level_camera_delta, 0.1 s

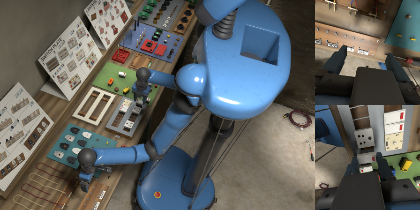R 61 1412 1117, 0 100 1, -94 0 35, 43. L -158 1380 599, 0 100 0, 28 0 96, 94. Base. Camera 1508, 9 79 61, 99 -11 0

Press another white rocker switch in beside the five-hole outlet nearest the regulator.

R500501500500500500491 L500500500 B500500500
